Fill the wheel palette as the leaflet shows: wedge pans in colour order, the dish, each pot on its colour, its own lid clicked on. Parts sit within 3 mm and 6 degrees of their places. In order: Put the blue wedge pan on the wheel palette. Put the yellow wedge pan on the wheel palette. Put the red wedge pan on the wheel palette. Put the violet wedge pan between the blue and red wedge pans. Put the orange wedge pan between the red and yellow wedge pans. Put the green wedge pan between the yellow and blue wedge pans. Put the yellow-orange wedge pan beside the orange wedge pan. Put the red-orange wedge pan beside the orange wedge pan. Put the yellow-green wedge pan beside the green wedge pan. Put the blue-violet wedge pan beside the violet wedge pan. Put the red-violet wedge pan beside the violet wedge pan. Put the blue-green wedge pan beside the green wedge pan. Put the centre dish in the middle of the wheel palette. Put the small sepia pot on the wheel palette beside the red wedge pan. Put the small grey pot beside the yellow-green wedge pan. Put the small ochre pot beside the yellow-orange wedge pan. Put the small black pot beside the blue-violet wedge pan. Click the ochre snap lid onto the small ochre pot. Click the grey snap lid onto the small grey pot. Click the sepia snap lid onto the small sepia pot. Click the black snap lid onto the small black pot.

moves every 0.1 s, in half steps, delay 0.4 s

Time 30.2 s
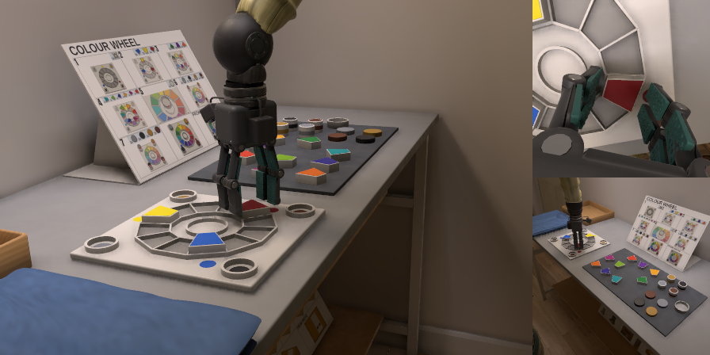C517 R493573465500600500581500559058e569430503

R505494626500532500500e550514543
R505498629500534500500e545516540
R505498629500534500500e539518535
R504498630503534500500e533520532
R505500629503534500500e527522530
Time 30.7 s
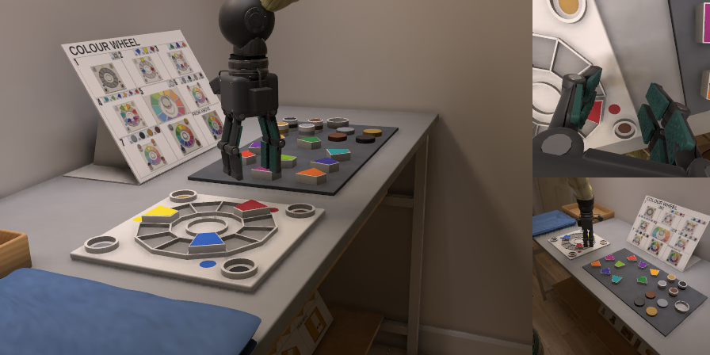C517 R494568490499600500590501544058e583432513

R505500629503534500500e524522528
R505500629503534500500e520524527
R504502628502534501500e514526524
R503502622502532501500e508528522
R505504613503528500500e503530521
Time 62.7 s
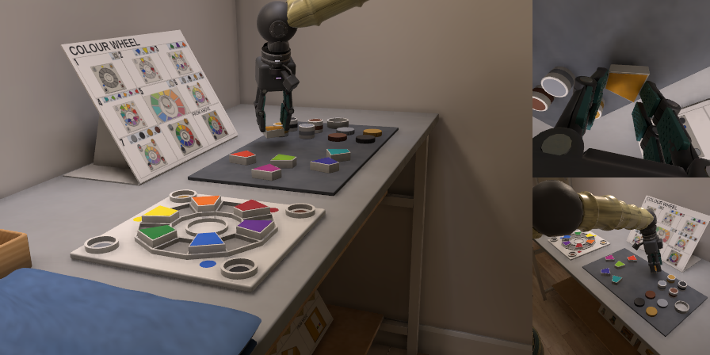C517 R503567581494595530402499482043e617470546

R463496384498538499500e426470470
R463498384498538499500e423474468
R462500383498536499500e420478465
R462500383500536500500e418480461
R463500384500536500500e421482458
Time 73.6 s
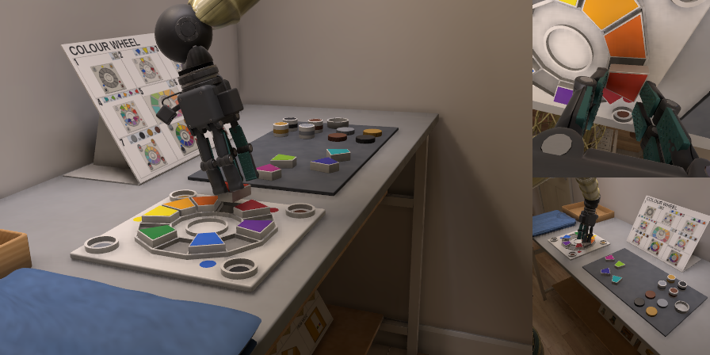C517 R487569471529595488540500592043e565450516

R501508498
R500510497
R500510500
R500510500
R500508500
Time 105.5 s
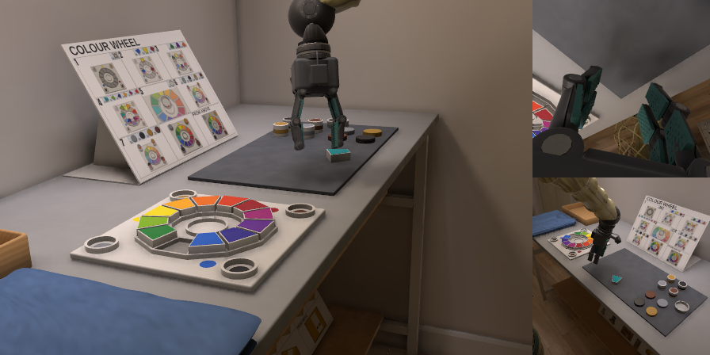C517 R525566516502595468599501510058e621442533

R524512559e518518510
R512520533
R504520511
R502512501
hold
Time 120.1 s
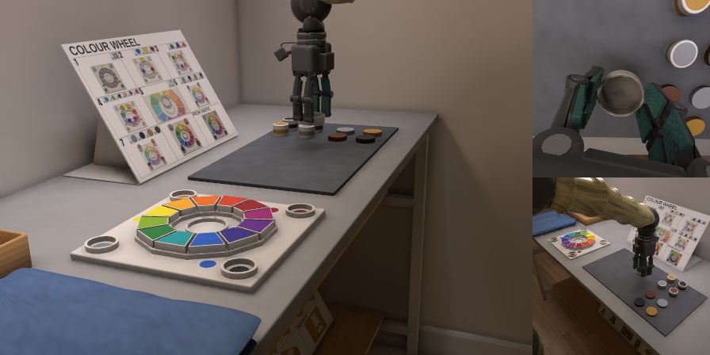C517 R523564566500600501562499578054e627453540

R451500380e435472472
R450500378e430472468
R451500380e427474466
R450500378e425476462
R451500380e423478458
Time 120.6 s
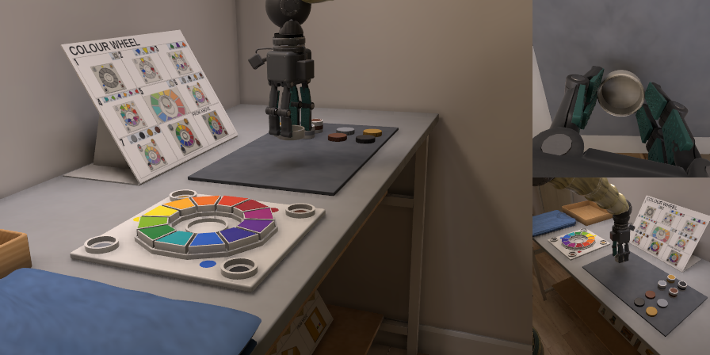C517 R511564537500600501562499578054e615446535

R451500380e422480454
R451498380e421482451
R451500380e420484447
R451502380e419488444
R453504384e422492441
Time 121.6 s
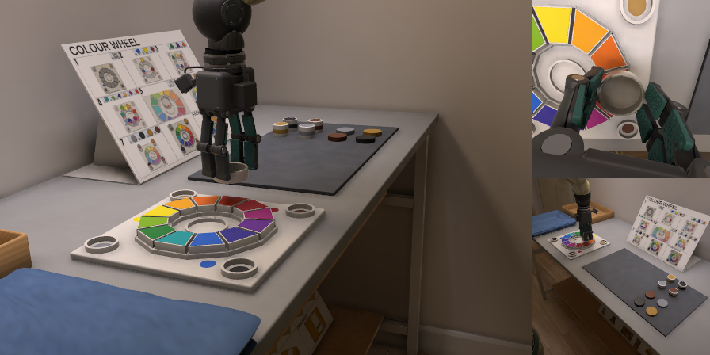C517 R484565471500600501562499578054e572433508

R496522492
R500516500
R500508500
hold
hold
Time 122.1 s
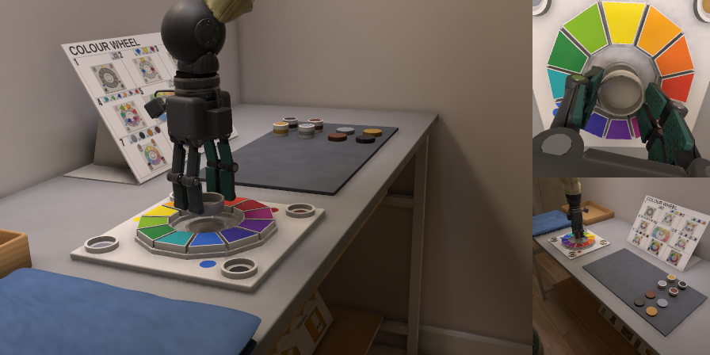C517 R477571454500600501562500578054e558435498

hold
R502502501
R502506501
R503508500
R500510500
R500510500
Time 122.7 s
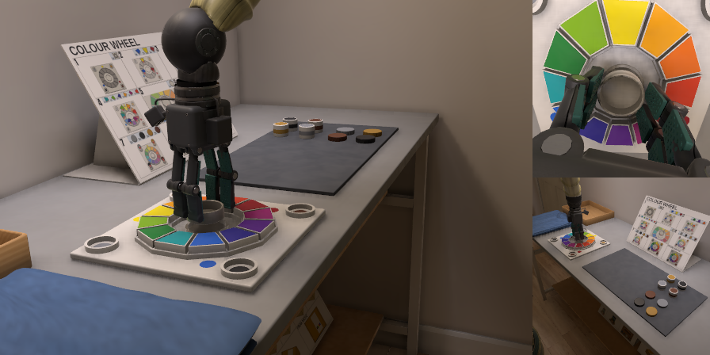C517 R477573453499600500562500578054e557436497

R500510500
R500510500
R500510500
R500506500
hold
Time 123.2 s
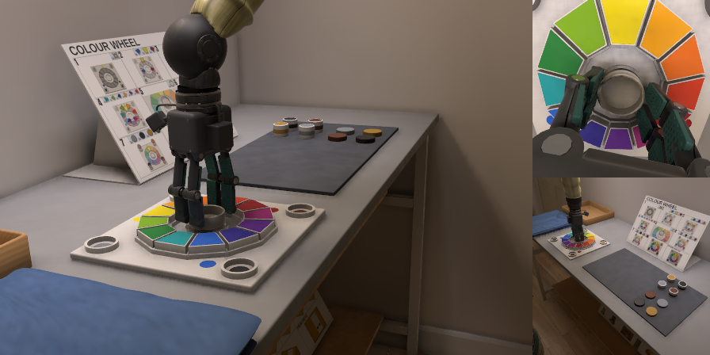C517 R477576454500600500562500578054e555437497

R501500498
hold
hold
R500500500500502497510
R500500500501502498509
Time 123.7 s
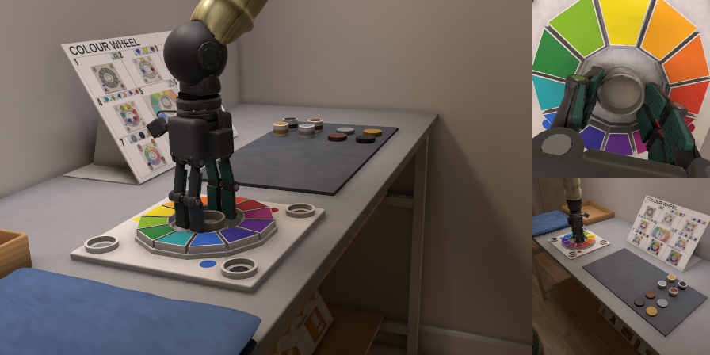C517 R477577454500600500562500578054e555438497

R500500500500500500500
hold
R500488500e506500508
R500470500e516490508
R507460516e530484514
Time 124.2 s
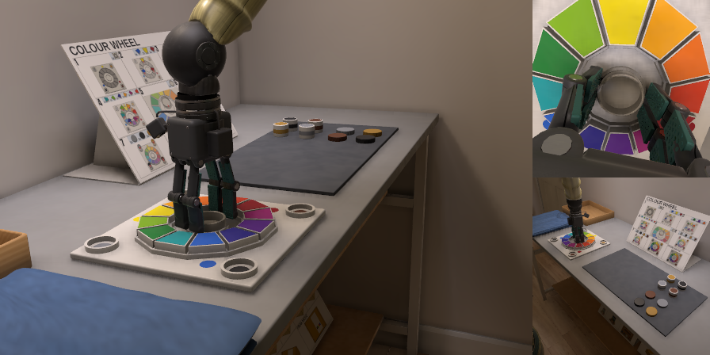C517 R477578454500600501563499578064e554438496

R516462544e542486527
R524472574e557494544
R532484599e567502557
R538490614e574508564
R538492617e576512562
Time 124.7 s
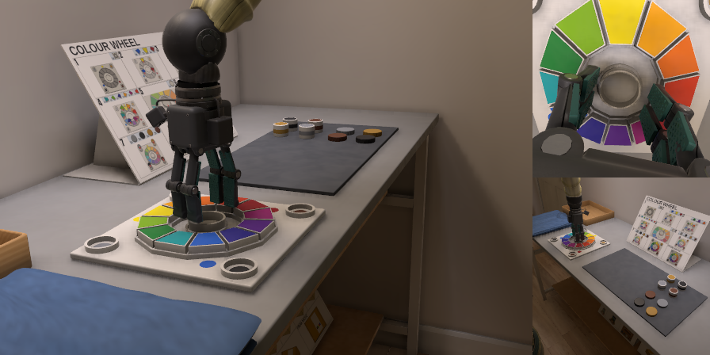C517 R479571456500600500563500578063e561435501

R540498618e574516558
R540500618e570518553
R538500617e569520549
R538500617e568522546
R538498617e567524542
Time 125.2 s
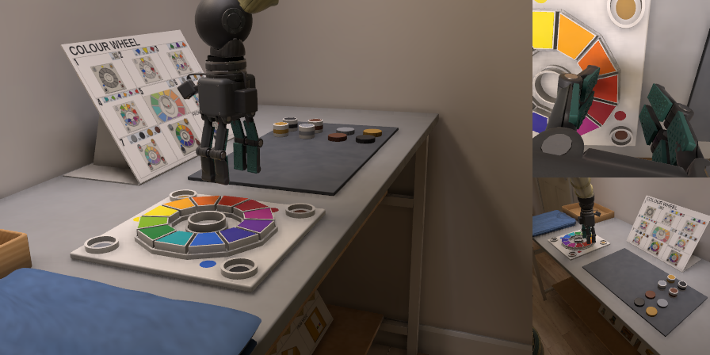C517 R487568482500600500563500578063e577437514

R537498619e565524538
R540500618e562526535
R540500618e559528533
R540500618e554530529
R538500617e548530527
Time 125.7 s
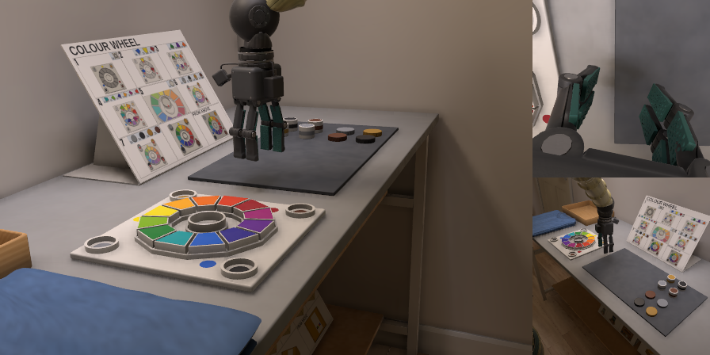C517 R499568518500600500563500578063e601444530

R537498616e543530523
R537498619e538530521
R537500619e533532520
R538500617e527528517
R538498617e520530517
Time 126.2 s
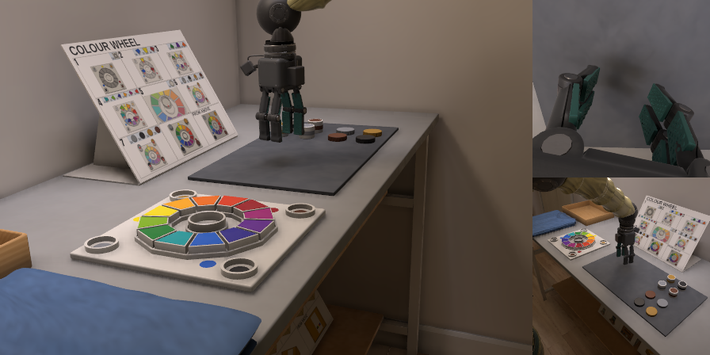C517 R509568547500600500563500578063e613451537

R538498617e516532516
R535500615e509534515
R533498608e503530513
R527498593e497526510
R523498573e494522508
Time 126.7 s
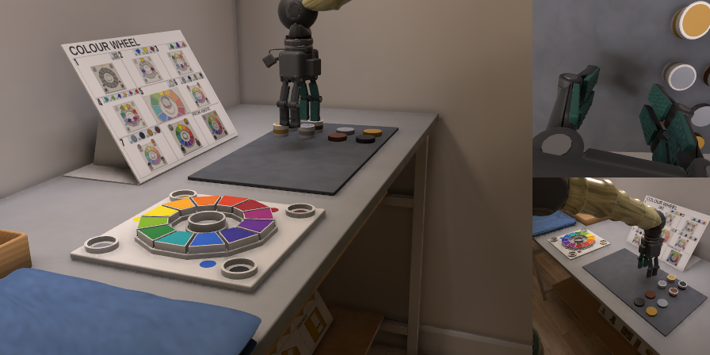C517 R520568580500600499563500578063e623460543

R516504552e489518507
R508510528e493514505
R502512510
hold
hold
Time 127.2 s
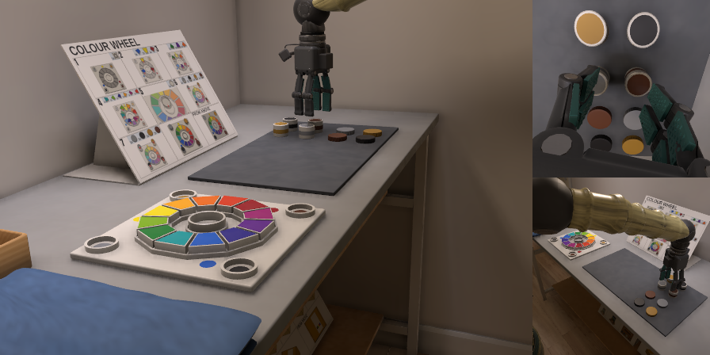C517 R530568609500600499563500578063e623470547

hold
hold
R498498499500500500487
hold
hold
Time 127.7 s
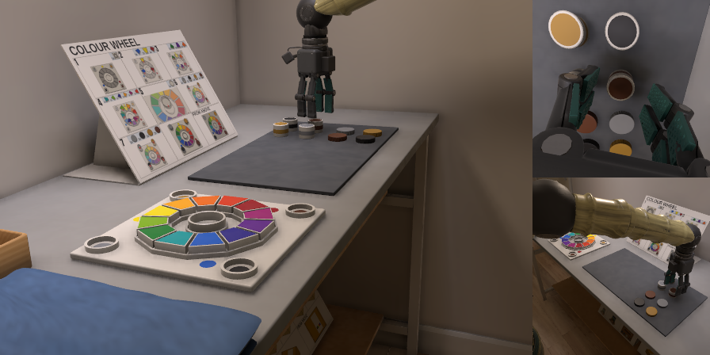C517 R530570612501600500563500578063e623471547

hold
R500504497
R498514499
R498522499500498500500
R498524499
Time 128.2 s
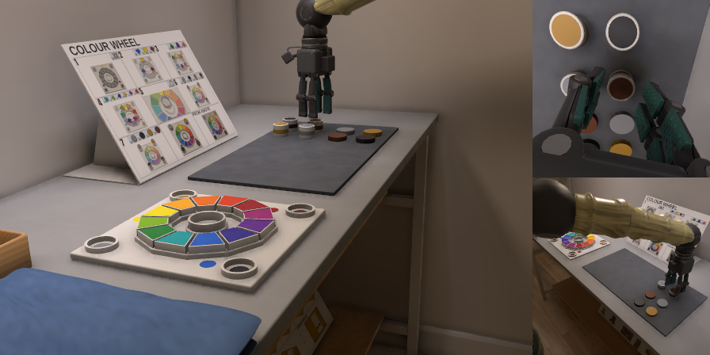C517 R530570612501600500563500578050e623471547

R498518499
hold
hold
hold
R501498498
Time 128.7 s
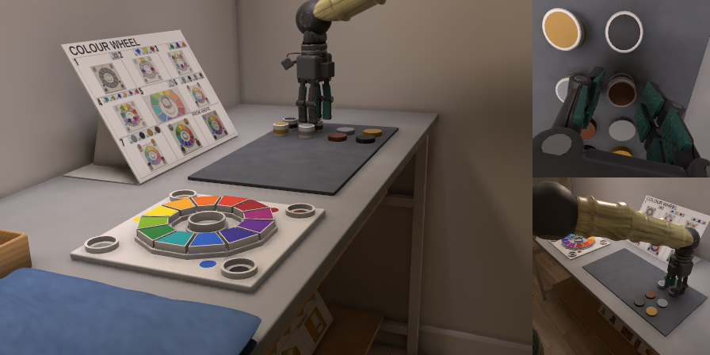C517 R530575612501600500562500578050e621473547

hold
R501498498500500500482
hold
hold
R498500499
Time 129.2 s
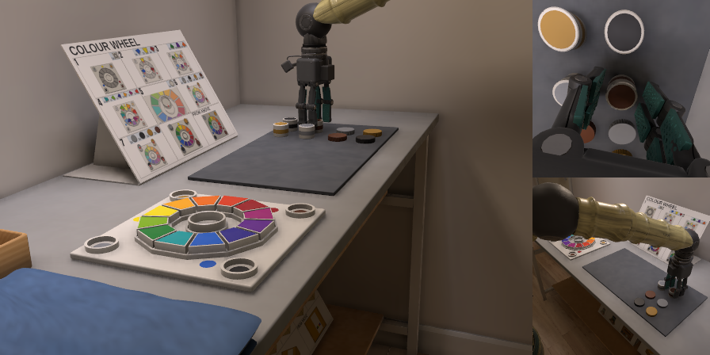C517 R530575612500600500562500578050e621473547

R498496499
R500476497500500500495
R499454489
R496442463e525472492
R491446433
R488460402
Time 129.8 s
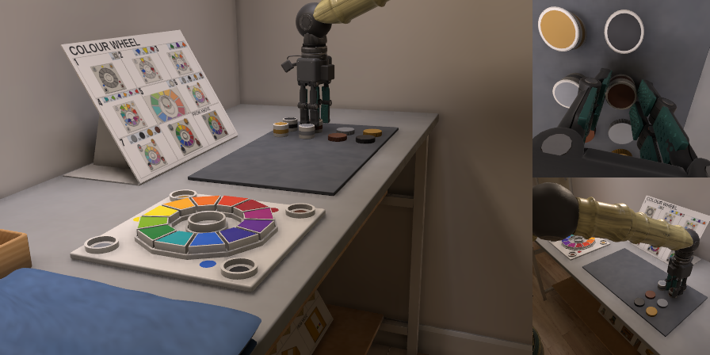C517 R530575612501600500562500578036e621473547

R485472379e530458486
R484484368e527464486
R486494366497500500500e514466486
R486500366e506466484
R483500367e497468485
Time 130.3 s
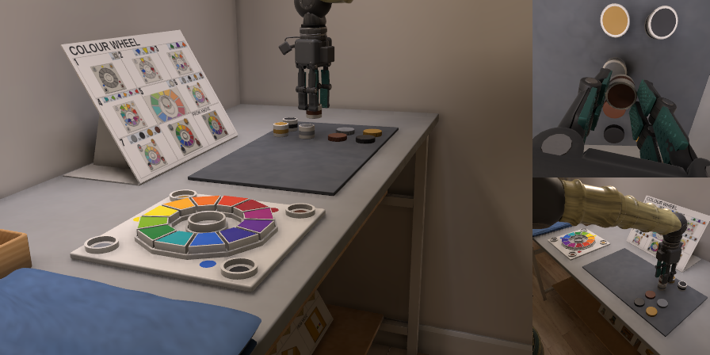C517 R527562591500600501562499578036e630461544

R484500365e490468484
R484498368e484466482
R484500368e475466480
R483500367e468466479
R483500367e459466477
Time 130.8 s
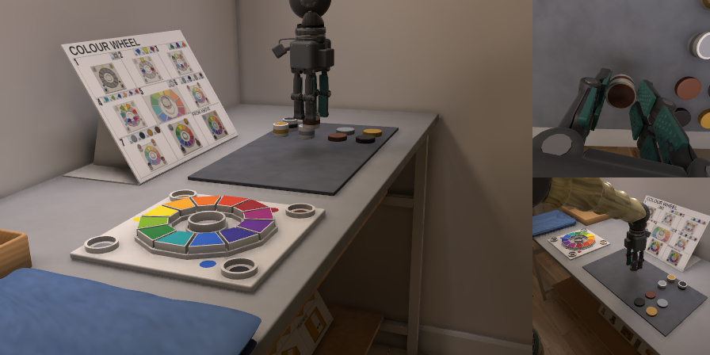C517 R523561555500600500562500578036e631451539

R483498367e454464475
R484500365e447464470
R484500368e440466466
R483500367e435466462
R484502368e429466460
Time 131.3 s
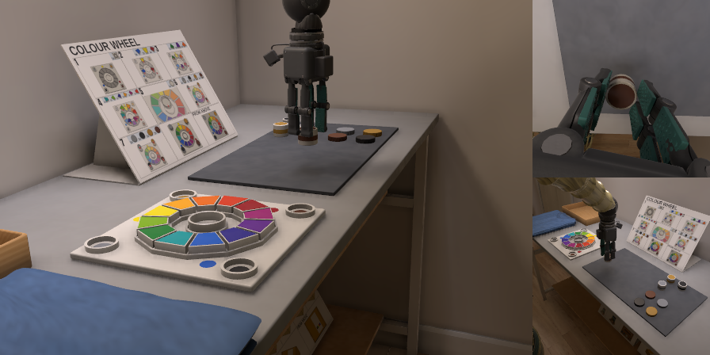C517 R519561523500600500562500578036e624443534

R485508374e426470457
R486512382e425476456
R488522402e430486463
R490528427e439496470
R494530456e454504483
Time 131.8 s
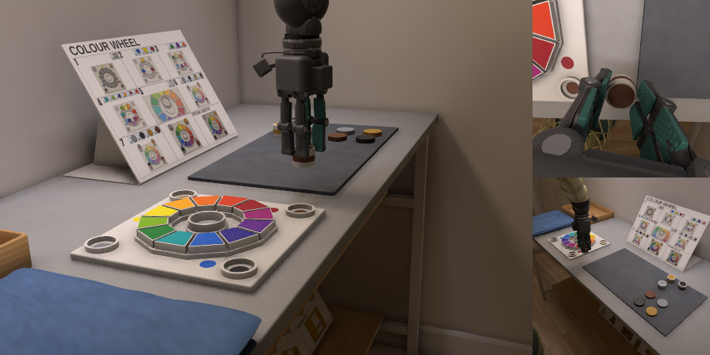C517 R515562484500600500562500578036e603431521

R495528481e469510493
R498520493e483510499
R498512499500502500500
hold
hold
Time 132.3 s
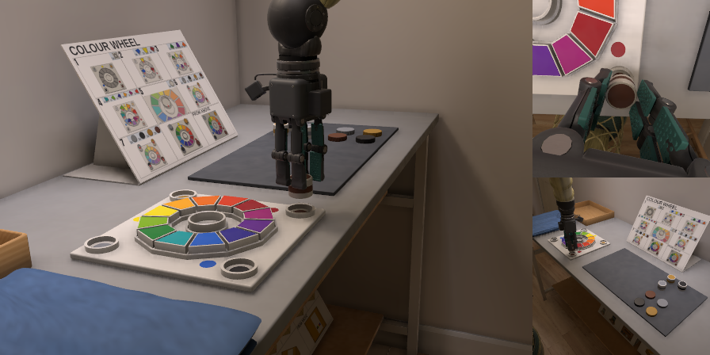C517 R513568468500600500562500579036e590429514

hold
R500500500
R500504500
R500508500
R498508499
R500508497
R501508498
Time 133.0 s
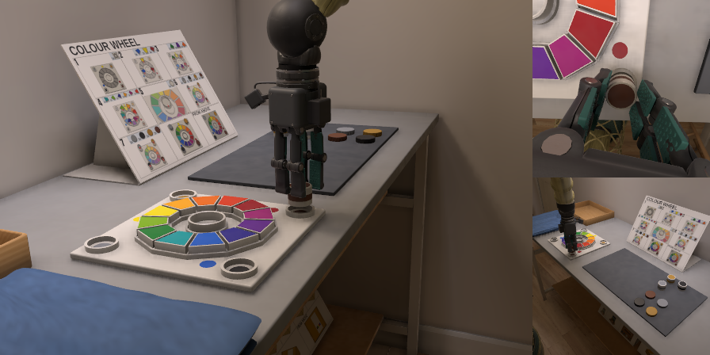C517 R513571468500600500563500578036e587430514

R500510500
R500510500
R500508500
hold
hold
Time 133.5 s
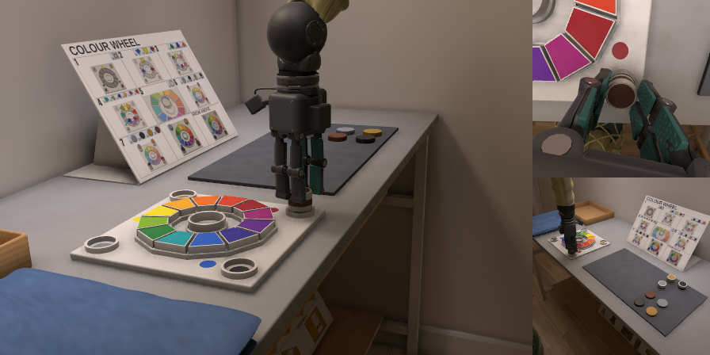C517 R513573467500600500563500578036e585430513

R500500500
hold
hold
hold
R501500498500500500515
hold
